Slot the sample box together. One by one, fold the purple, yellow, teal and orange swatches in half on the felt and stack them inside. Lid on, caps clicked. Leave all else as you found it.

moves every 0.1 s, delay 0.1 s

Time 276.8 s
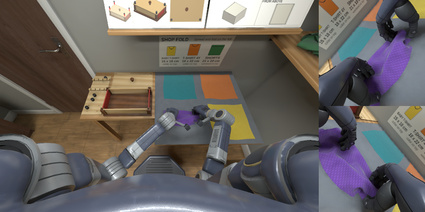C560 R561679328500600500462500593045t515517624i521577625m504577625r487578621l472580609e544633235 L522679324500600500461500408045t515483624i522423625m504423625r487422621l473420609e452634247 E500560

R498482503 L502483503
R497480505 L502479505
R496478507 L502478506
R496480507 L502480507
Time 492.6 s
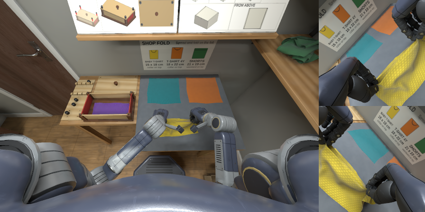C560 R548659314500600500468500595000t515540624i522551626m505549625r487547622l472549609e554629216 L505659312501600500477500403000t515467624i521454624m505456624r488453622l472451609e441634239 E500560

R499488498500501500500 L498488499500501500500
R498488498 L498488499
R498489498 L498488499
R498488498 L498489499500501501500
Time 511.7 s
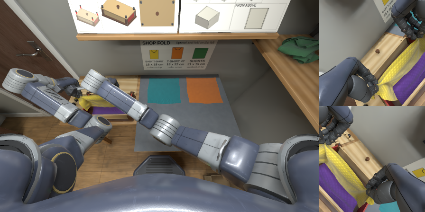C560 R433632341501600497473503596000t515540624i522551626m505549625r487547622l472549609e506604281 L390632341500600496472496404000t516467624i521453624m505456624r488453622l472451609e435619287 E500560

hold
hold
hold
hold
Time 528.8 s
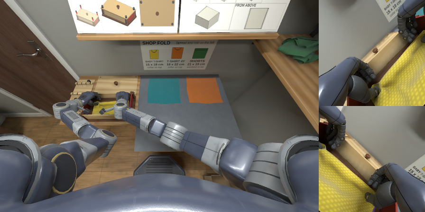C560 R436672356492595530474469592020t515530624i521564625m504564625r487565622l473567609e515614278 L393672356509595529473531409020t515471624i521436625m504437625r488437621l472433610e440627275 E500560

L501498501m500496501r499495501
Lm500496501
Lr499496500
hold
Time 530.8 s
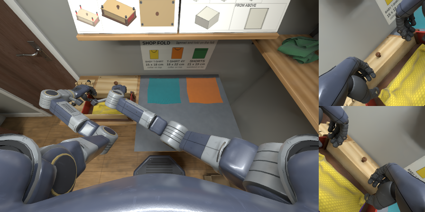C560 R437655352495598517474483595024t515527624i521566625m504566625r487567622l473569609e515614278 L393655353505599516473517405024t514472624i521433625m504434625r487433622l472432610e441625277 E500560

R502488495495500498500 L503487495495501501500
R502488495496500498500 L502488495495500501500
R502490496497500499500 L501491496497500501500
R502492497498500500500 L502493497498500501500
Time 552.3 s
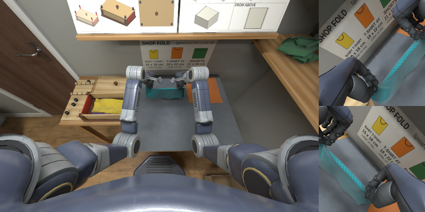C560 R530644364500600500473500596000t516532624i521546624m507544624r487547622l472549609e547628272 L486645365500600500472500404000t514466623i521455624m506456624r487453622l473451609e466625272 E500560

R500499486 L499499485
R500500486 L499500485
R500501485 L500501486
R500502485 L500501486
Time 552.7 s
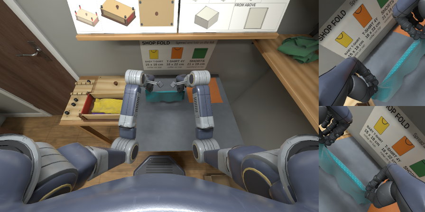C560 R530645358500600500473500596000t516532624i521546624m507544624r487547622l472549609e547630267 L486645359500600500472500404000t514466623i521455624m506456624r487453622l473451609e464628267 E500560

R500501485 L500501485
R500502485 L500502485
R500503485 L499503485
R499503486 L499503485
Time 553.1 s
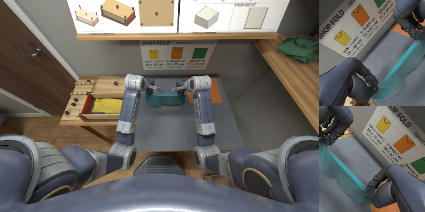C560 R530646352500600500473500596000t516532624i521546624m507544624r487547622l472549609e548632261 L486646353500600500472500404000t514466623i521455624m506456624r487453622l473451609e462630263 E500560

R499502486 L500503486
R500502488 L500502489
R500501492 L500501491
R500501496
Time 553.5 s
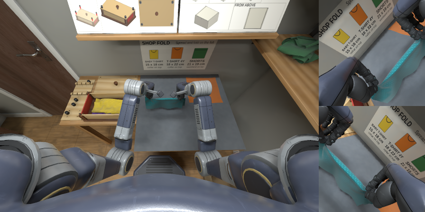C560 R530647347500600500473500596000t516532624i521546624m507544624r487547622l472549609e549633256 L486647348500600500472500404000t514466623i521455624m506456624r487453622l473451609e459631258 E500560

hold
R500499499
hold
hold
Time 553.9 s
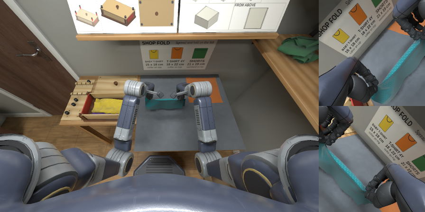C560 R529647347500600500473500596000t516532624i521546624m507544624r487547622l472549609e549633255 L486647347500600500472500404000t514466623i521455624m506456624r487453622l473451609e459632257 E500560

hold
hold
hold
hold
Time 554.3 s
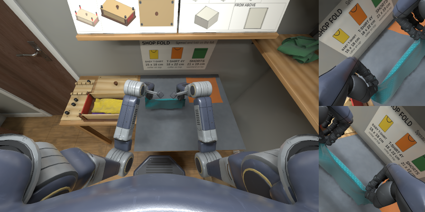C560 R529647347500600500473500596000t516532624i521546624m507544624r487547622l472549609e549633255 L486647347500600499472500404000t514466623i521455624m506456624r487453622l473451609e459632257 E500560

hold
hold
hold
hold
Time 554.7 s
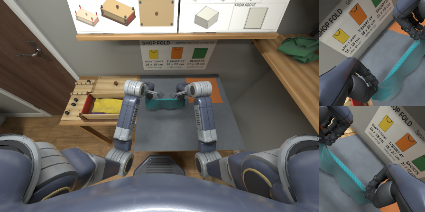C560 R529647347500600500473500596000t516532624i521546624m507544624r487547622l472549609e549633255 L486647347500600500472500404000t514466623i521455624m506456624r487453622l473451609e459632257 E500560

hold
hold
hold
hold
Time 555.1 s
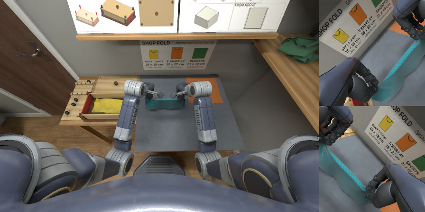C560 R529647347500600500473500596000t516532624i521546624m507544624r487547622l472549609e549633255 L486647347500600500472500404000t514466623i521455624m506456624r487453622l473451609e459632257 E500560

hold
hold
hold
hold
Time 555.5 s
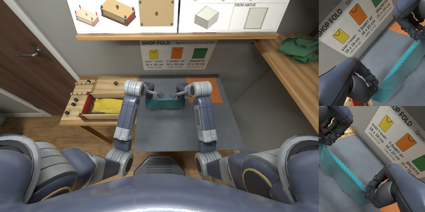C560 R529647347500600500473500596000t516532624i521546624m507544624r487547622l472549609e549633255 L486647347500600500472500404000t514466623i521455624m506456624r487453622l473451609e459632257 E500560

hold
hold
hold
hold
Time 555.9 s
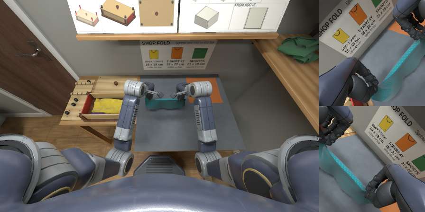C560 R529647347500600500473500596000t516532624i521546624m507544624r487547622l472549609e549633255 L486647347500600500472500404000t513466623i521455624m506456624r487453622l473451609e459632257 E500560

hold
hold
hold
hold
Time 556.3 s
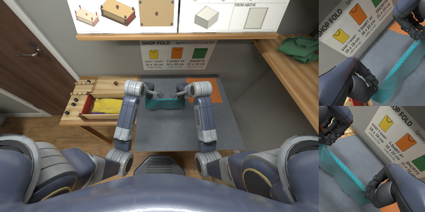C560 R529647347500600500473500596000t516532624i521546624m507544624r487547622l472549609e549633255 L486647347500600500472500404000t513466623i521455624m506456624r487453622l473451609e459632257 E500560

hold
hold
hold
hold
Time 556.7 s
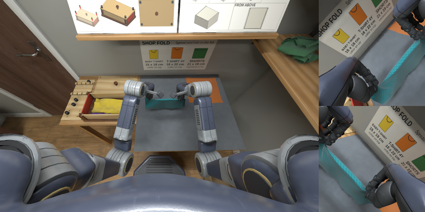C560 R529647347500600500473500596000t516532624i521546624m507544624r487547622l472549609e549633255 L486647347500600500472500404000t513466623i521455624m506456624r487453622l473451609e459632257 E500560

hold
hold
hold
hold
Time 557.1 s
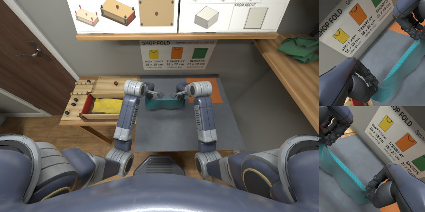C560 R529647347500600500473500596000t516532624i521546624m507544624r487547622l472549609e549633255 L486647347500600500472500404000t513466623i521455624m506456624r487453622l473451609e459632257 E500560

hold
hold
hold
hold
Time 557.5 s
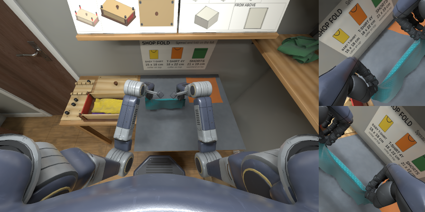C560 R529647347500600500473500596000t516532624i521546624m507544624r487547622l472549609e549633255 L486647347500600500472500404000t513466623i521455624m506456624r487453622l473451609e459632257 E500560

R500502500 L500502499
R500505500 L500506500
R500509501 L500509501
R500511502 L499511503
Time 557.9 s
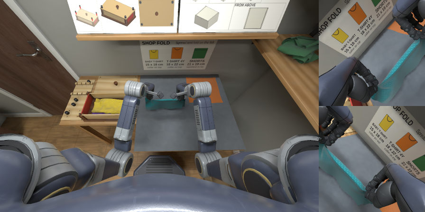C560 R529649347500600500473500596000t516532624i521546624m507544624r487547622l472549609e549633255 L486649348500600499472500404000t513466623i521455624m506456624r487453622l473451609e458632257 E500560

R500512503 L499511504
R500511505 L499511505
R500510507 L500510506
R500508508 L500508507
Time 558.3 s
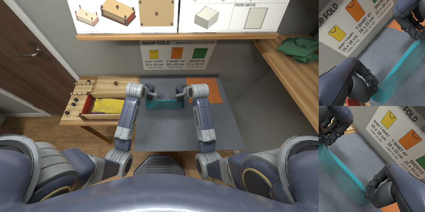C560 R529654349500600500473500596000t516532624i521546624m507544624r487547622l472549609e549633254 L486654350500600499472499404000t513466623i521455624m506456624r487453622l473451609e458632257 E500560

R500507508 L500507508
R500508508 L500508509
R500508509 L499508509
R500508509 L499508509
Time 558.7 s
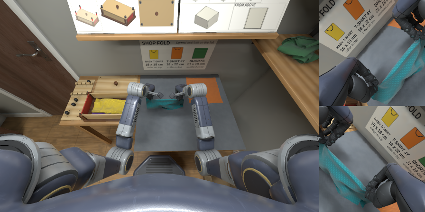C560 R529658353500600500473500596000t516532624i521546624m507544624r487547622l472549609e549633256 L486658354500600499472499404000t513466623i521455624m506456624r487453622l473451609e459631258 E500560

R500507509 L500508509
R500507509 L500508509e507498506
R500508509 L500508508
R500508508 L501508508
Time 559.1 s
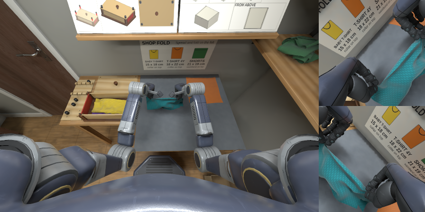C560 R530661358500600500473500596000t516532624i521546624m507544624r487547622l472549609e549632259 L486661358501600499472499404000t513466623i521455624m506456624r487453622l473451609e461630261 E500560

R500508508 L499507509
R500508508 L499508509
R500508509 L500508508
R500508509 L500508508
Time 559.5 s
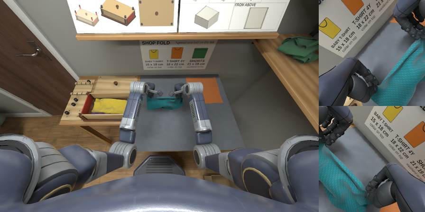C560 R530665362500600500473500596000t516532624i521546624m507544624r487547622l472549609e548631262 L486665363500600499472499404000t513466623i521455624m506456624r487453622l473451609e462630263 E500560

R500508508 L500508508
R500508508 L500508508
R500508508 L500508508
R500508508 L500508508
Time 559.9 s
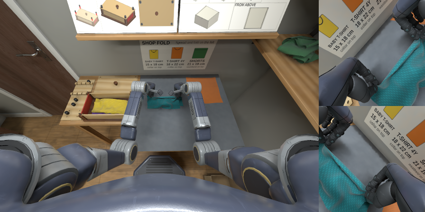C560 R530669366500600500473500596000t516532624i521546624m507544624r487547622l472549609e548631265 L486669367500600499472499404000t513466623i521455624m506456624r487453622l473451609e463628266 E500560

R500509508 L500508509
R500508508 L499509508
R500508508 L499509508
R500509508 L500508508
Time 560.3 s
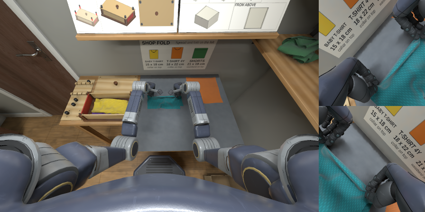C560 R530673370500600500473500596000t516532624i521546624m507544624r487547622l472549609e548629268 L486673370500600499472499404000t513466623i521455624m506456624r487453622l473451609e464627269 E500560

R500509508 L500508508
R500508508 L500509507
R500506506 L500507506
R500504504 L500505504
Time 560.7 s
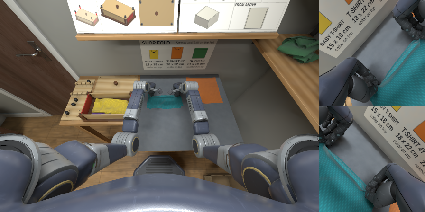C560 R530677374500600500473500596000t516532624i521546624m507544624r487547622l472549609e547628272 L486677374500600499472499404000t513466623i521455624m506456624r487453622l473451609e465625273 E500560

R500502501
hold
hold
hold
hold
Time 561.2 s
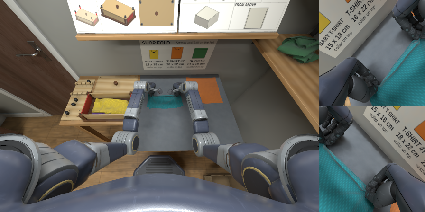C560 R530678375500600500473500596000t516532624i521546624m507544624r487547622l472549609e547628273 L486678375500600499472500404000t513466623i521455624m506456624r487453622l473451609e465625274 E500560

R500500500t504535484i498483491r500501500l500501500 L499499500t506469486i497516491l500499500
R500499501t502525492i499492496m498498498r500504500l500504500 L499499501t504478493i498507496m498501498r500496500l499496500
Rt500510498i500507500m498510500r500510500l499508500 L500499501t502493499i500493500m498490500r500490500l499493500
R500499501t499505500i500510501m498511501l500510501 L500499501t502498501i500489501m498488501r501494499l500491500
R500499501t499497500i500513500m499513500r501508500l500511500 Lt502505501i501486500m499484501r501492500l500489500
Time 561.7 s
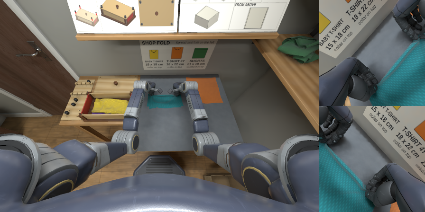C560 R530678375500600500473500596000t516536624i521551625m505550624r487553622l472554609e547627273 L486678376500600499472500404000t513463623i521450625m504450624r487447622l472447609e465625275 E500560

R499498501t499497501i500510501m499510501r500505500l501506500 L500499500t502505502i500488501m499490501r500494500l500494500
R499498501t500492500i500510500m500511500r500509500l501506499 L500499501t500508501i500490501m500491501r500491500l500491500
Rt500496500i500504500m500505501r500506500l500504500 L500498501i500496500m500497500r500492500
R500499501t500493500i500505500m500506500r500508500l500508500 L500498501t500506500i500496500m500495500r500492500l500492500
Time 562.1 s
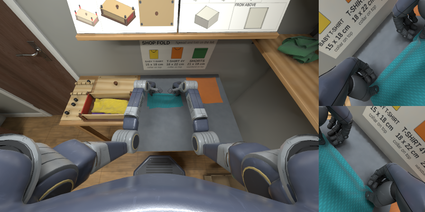C560 R530678376500600500473500596017t515532624i521563625m504563625r487562622l473563609e547627274 L486678377500600500472500404018t515469625i521436625m504436625r488439621l472436609e465624275 E500560

Rt500496500m500503500r500504500l500505500 Lt500503500i500499500m500498500r500496500l500497500
R500497500t500496500i500504500m500503500r500504500l500505500 L500498500t500504500i500497500m500497500r500496500l500496500
R500496499t500496500i500503500m500503500r500503500l500504500 L500496500t500503500i500497500m500497500r500497500l500497500
R500494499t500496500i500503500m500503500r500504500l500504500 L500494500t500504500i500496500m500496500r500496500l500496500
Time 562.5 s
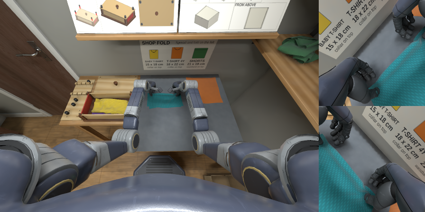C560 R530677376500600500473500596026t515527624i521567625m504567625r488568622l472570609e547627274 L486678377500600499472500404026t515474625i521433625m504433625r488432621l472430609e465624276 E500560

R500493499t500496500i500504500m500504500r500504500l500504500 L500493499t500503500
R501493499t500497500m500503500r500503500l500503500 L501492499t500504500i500497500m500497500r500497500l500497500
R501492500t500496500i500504500m500504500r500504500l500504500 L501492499t500504500i500497500m500497500r500497500l500497500
R500492500i500503500 L500492499t500504500i500496500m500496500r500496500l500496500
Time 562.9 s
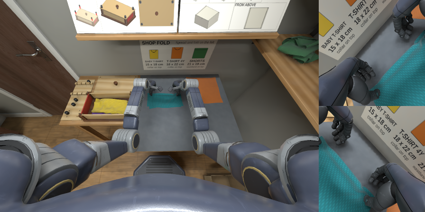C560 R530675376500600500473500596034t515522624i521572625m504572625r488572622l472574609e547627275 L487675377500600500472500404034t515478624i521429625m504429625r488428622l472426609e465624276 E500560

R500493499t500496500i500503500m500503500r500503500l500503500 L500493499t500503500
R500494499 L500494499t500502500i500498500m500498500r500497500l500497500
R500495499 L500495500i500499500
Lt500501500i500499500r500499500l500499500
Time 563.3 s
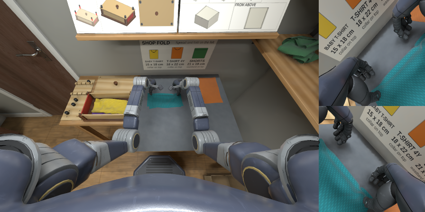C560 R530672377500600500473500596041t514518624i521575625m504575625r487575622l472578609e547627275 L487672377500600500472500404041t515481624i521425625m504425625r488424622l472422609e466624276 E500560

hold
hold
R500500499 L500501499
R499502499 L501502500
R499504498 L501503501501500500500
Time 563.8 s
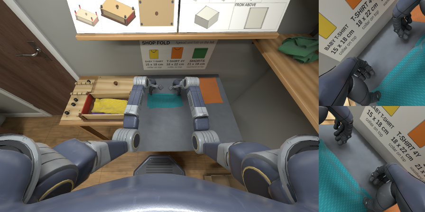C560 R530672377500600500473500596042t514518624i521575625m504575625r487576622l472578609e547627275 L487672378500600499472500404042t515481624i521425625m504425625r488424622l472422609e466623276 E500560

R498504498 L501504501
R498504498 L502505501501500500500
R498505498 L502505502
R499505497 L502505501501500499500
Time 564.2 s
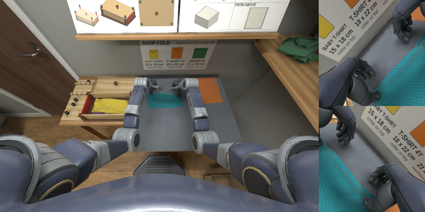C560 R529674376500600500473500596042t514518624i521575625m504575625r487576622l472578609e547627275 L488674379500600501472501404042t515481624i521425625m504425625r488424622l472422609e466623277 E500560

R499505497 L501505501
R499505498 L501506500501500500500
R499505499 L501505499
R499505500 L501505497
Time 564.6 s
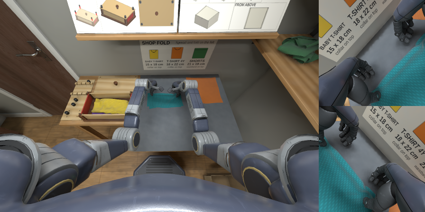C560 R529677376500600500473500596042t514518624i521575625m504575625r487576622l472578609e547627274 L488677379501600502472502404042t515481624i521425625m504425625r488424622l472422609e466623277 E500560

R499504500 L500505496
R500504500 L500505495
R500505500 L500504495
R500504499 L500502495
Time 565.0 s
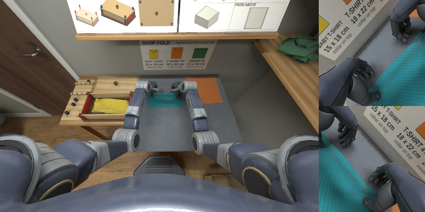C560 R529679376500600500473500596042t514518624i521575625m504575625r487576622l472578609e547627274 L489680378501600502472502404042t515481624i521425625m504425625r488424622l472422609e465624276 E500560

R500502499 L500502496
R500502499t501500500 L499502497
Lt501502500
hold
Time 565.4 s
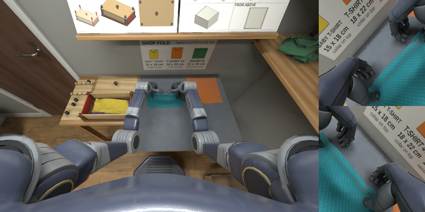C560 R529680377500600500473500596042t515518624i521575625m504575625r487576622l472578609e547627275 L489680378501600502472502404040t514479624i521425625m504425625r488424622l472422609e465624276 E500560

Lt501504500
Lt502504501
L500501497
Rt501501500 L500501496t502504501
Rt501501501 L500502495t501504501
L499502494
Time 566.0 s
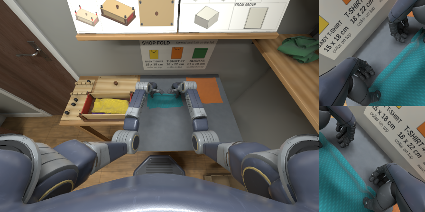C560 R529680377500600500473500596042t515518624i521575625m504575625r487576622l472578609e547627275 L489680377501600502472502404041t515481624i521425625m504425625r488424622l472422609e465624275 E500560

Rt501502501 L499502493t501505500
L499502494
R500502498 L500502495
Rt501503499r500497500l500497500 L500502495t501502500r500503500l500503500
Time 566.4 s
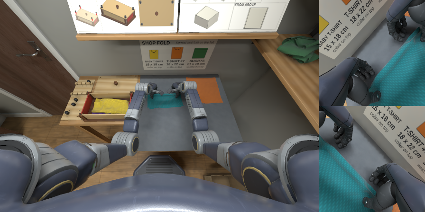C560 R529680377500600500473500596042t515518625i521575625m504575625r487576622l472578609e547627275 L488680375501600502472502404042t515482624i521425625m504425625r488424622l472422609e465625274 E500560

R500502498t501507499i500498500m500499500r500494500l500494500 L499502495t501493500i500503500m500502500r500506500l500506500
R500502497t500504499i500497500m500497500r500497500l500497500 Lt500498500m500504500r500503500l500502500
R500502496t501508499m500499500r500497500l500497500 L499502496t500496500m500502500r500504500l500504500
R501502496t502518496i500492499m500496499r500498500l500498500 L499502496t501486497i500508499m500505499r500504500l500504500
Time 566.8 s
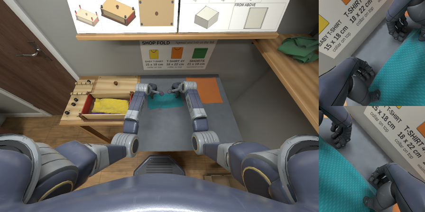C560 R529680376500600500473500596037t515521624i521573625m504573625r487571622l472573609e547627275 L488680374501600502472502404036t515479624i521427625m504428625r488428622l472426609e464626273 E500560

Rt501501500i500499500m500499500r500497500l500497500 Lt500500501i500501500m500501500
R500501497t501511498i500494499m500496500r500497500l500497500 L499501497t501490498i500506499m500504499r500504500l500504500
R500500497t502519494i500488497m500492499r500496500l500496500 L499501497t500502501i500501500m500502500r500501500l500501500
R501501496t503530488i499482495m500490497 L499501496t500494499i500504500r500503500l500503500
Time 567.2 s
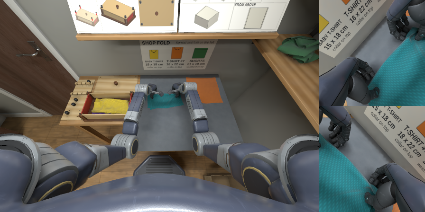C560 R529680375500600500473500596024t516531623i521568625m504571625r488568622l472570609e547627273 L488680373501600502472502404025t515472623i521432625m504431625r488433622l472431609e464626271 E500560

R501500496t503526489i499484495m500490497r500496500l501496500 L499501496t502482495i499510498m500505499
Ri499489497m500492498r500495500l501495500 L499501496t503469488i499517495m501509497r500503500l500503500
R500499497t502513494i500487496r500495500l500495500 L499500497t504471487i499516494m501510497r500503500l501503500
R500499496t502514494i500486496m501495500r500496500l500496500 L499499498t502482491i500512496m500508498r500504500l501505500
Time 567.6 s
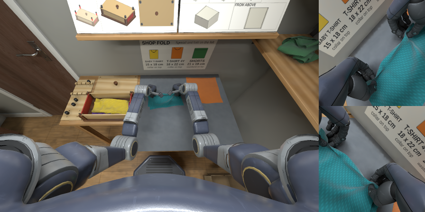C560 R530680374500600500473500596000t516548617i520560623m504560622r488563622l473565609e547628272 L488680371501600502472502404000t516454619i520441623m504438623r488436622l472433609e463627270 E500560

R501500496t502515493i500485495m501495499r500496500l500496500 L499499497t502485493r500504500
R501500497t502516492i499483494m500494498r500496500l500496500 L499499496t502485493i500514495m500504499r500504500l500504500
R501500496t502516492m500493498 L499500496t502484492i499516494m500504499r500504500l500503500
R501500496t502517491i499482493r500497500l500498500 L499500496t502484492i499517494m500505499r500504500l500503500
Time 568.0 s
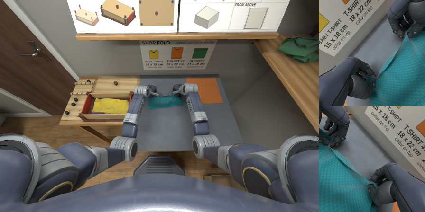C560 R530680373500600500473500596000t517549618i521560624m504558623r488558622l472560609e548628271 L487680371501600502472502404000t517451618i521440624m504443622r488440622l473439610e463628269 E500560

R501500496i499481493l500498500 L499500496l500503500
R501500496t502518491m500494498r500498500l500498500 L499500496t502483491i499518493m501505499r500502500
R500500496i500480493 L499500497t502482491i498519493m501505499r500502500l500503500
Rt503519490r500498500l500498500 Li498520493
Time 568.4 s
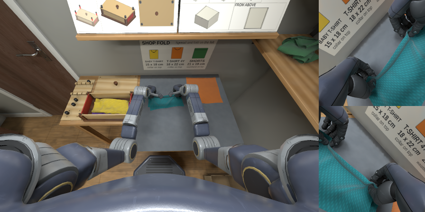C560 R530680371500600500473500596000t516549619i519561625m504556623r488555622l472557609e548629270 L487680369501600502472502404000t517451619i522440625m504445623r488444622l473442610e463628268 E500560

R500501499i500479492m501493498 Lt502482490r500502500
Rt502519490i497479492m501494498r500498500l500498500 Lt502480489i499521492m500506498r500502500l500502500
Lr500502500
Rt502520489i497478491r500498500l501498500 Li497521492
Rm501494497 Lt502479489i495521492m500506498r500502500l500502500
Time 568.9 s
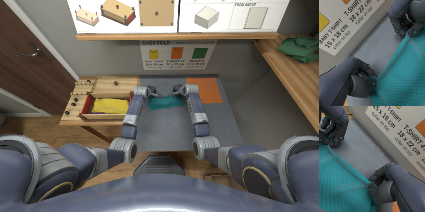C560 R530680371500600500473500596000t517550619i522560626m504554623r488553622l472555609e548629270 L487680370501600502472502404000t518451619i525441625m504447623r488447622l473445610e463628268 E500560

hold
Li499522491m501505498
Rm500494497 Lt504478488i500523491m501506498r500501500l500501500
Lm501506497r500501500
